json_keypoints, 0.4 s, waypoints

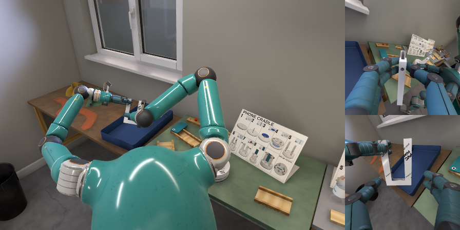R 522 28 234, 87 15 -46, 0 -95 -32, 92, tips 0 -55 146, 12 54 147, -12 54 147. L 605 60 278, -2 -95 -31, -89 -12 45, 8, tips 0 13 145, 12 -12 146, -12 -12 147. Base. Camera -500 8 855, 84 -14 -52, -17 -99 -2
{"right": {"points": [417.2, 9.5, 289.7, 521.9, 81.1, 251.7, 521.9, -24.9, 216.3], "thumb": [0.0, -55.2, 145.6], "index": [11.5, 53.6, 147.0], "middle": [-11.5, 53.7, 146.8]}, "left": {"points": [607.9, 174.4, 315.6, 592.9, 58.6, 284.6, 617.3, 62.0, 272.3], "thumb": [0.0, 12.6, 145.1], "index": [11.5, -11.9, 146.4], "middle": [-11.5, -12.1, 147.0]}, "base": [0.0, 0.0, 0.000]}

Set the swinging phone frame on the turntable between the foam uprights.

{"right": {"points": [357.4, -17.2, 357.5, 459.5, 52.4, 309.6, 460.3, -56.8, 284.1], "index": [11.5, 54.0, 147.0], "middle": [-11.5, 53.8, 147.0]}, "left": {"points": [596.9, 191.8, 306.9, 576.3, 74.6, 288.1, 595.6, 73.7, 283.1], "thumb": [0.0, -13.4, 130.4], "index": [11.5, 7.6, 137.0], "middle": [-11.5, 10.4, 136.3]}, "base": [-0.3, 0.0, 0.000]}
